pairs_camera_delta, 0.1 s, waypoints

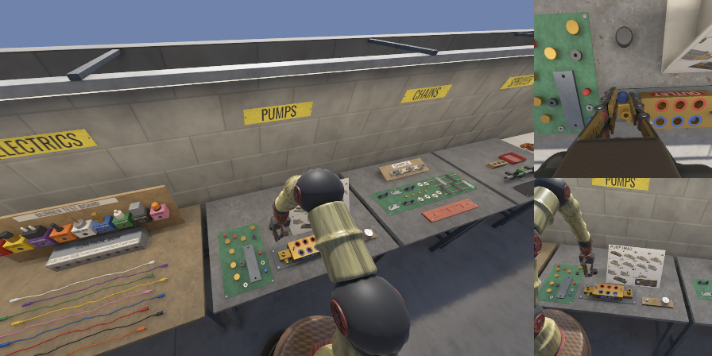R 66 329 1011, -1 72 70, 96 -20 22, 22. Base. Camera 1057, 0 -72 -69

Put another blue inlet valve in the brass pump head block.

position x=+80 y=+7 z=-21 rotation rx=+0.0 ry=+0.3 rz=-0.4 grip=-5 | base forward=+0 left=+0 turn_left=+0.0
